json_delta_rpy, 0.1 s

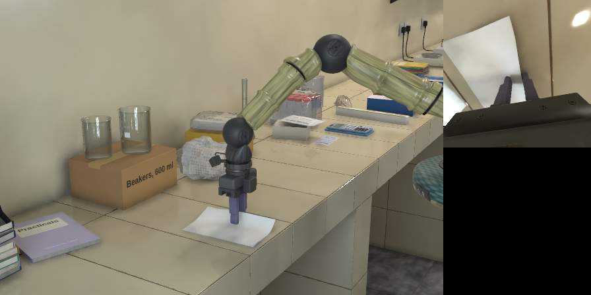R 634 -102 16, 0 1 -100, -71 -70 -1, 24. Camera 974 1325 638, -20 -94 -28, -98 21 -1

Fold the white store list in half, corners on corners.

{"arm": {"position": {"x": 0.2, "y": -0.2, "z": -0.1}, "grip": 0.33}}
